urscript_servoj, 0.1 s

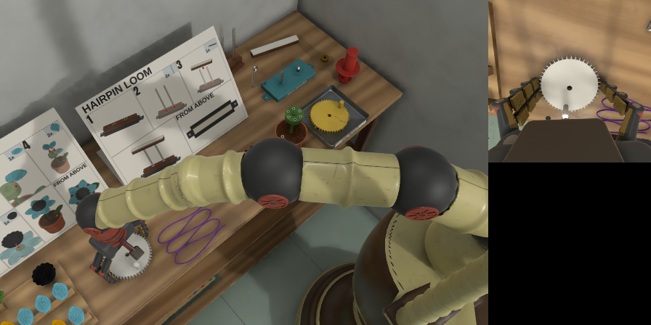R joints -58 59 18 51 0 52 30, 438 658 7, 0 -1 -100, 47 -88 1, 123. Torso joints 261. Base. Camera -13 569 1145, 42 -24 -87, -47 -88 1
servoj([-1.0156, 1.0343, 0.3207, 0.8858, -0.0011, 0.9025, 0.5296])
rq_move(18)
set_torso([0.261])
set_base([0.000, 0.000, 0.0000])

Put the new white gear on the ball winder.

servoj([-1.0094, 0.9819, 0.3233, 0.9183, -0.0010, 0.9197, 0.5238])
rq_move(33)
